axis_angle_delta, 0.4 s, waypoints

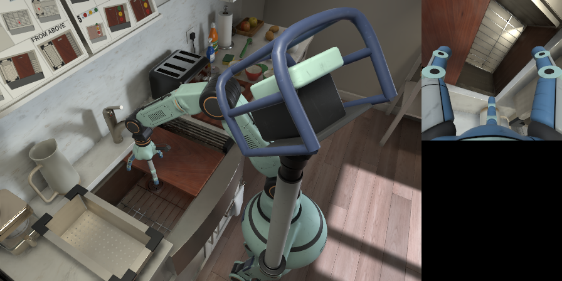R 515 111 382, -1 7 -100, 1 100 7, 142, tips 0 -82 146, 71 41 146, -71 41 147. Base. Camera -62 602 1299, 34 -60 -73, -88 -48 -1

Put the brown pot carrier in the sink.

position: 0.0 -15.1 -3.1; rotation: 1.00 -0.06 0.02 3.6; thumb: 0.0 0.1 0.0; index: 0.0 0.0 0.0; middle: 0.0 0.0 0.0
base: 0.0 0.0 0.0
